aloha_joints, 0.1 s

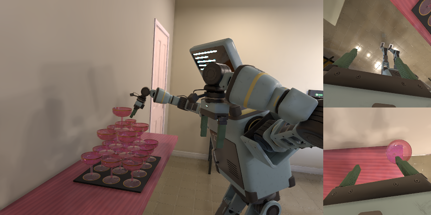R joints 111 82 -77 73 83 -79 5, 493 -679 158, 42 -11 -90, -26 -97 0, 101. L joints 156 67 -102 121 -57 107 -122, 325 317 272, 0 0 -100, 0 -100 0, 110. Torso joints 470. Base. Camera 641 947 465, -22 -96 -14, -98 21 6
[2.731, 1.170, -1.786, 2.118, -0.989, 1.875, -2.137, 1.00, 1.930, 1.425, -1.345, 1.268, 1.454, -1.378, 0.093, 0.92, 0.470, 0.000, 0.000, 0.000]

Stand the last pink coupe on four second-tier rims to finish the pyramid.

[2.732, 1.170, -1.786, 2.117, -0.989, 1.876, -2.137, 1.00, 1.934, 1.397, -1.376, 1.077, 1.492, -1.331, -0.069, 0.92, 0.469, 0.000, 0.000, 0.000]
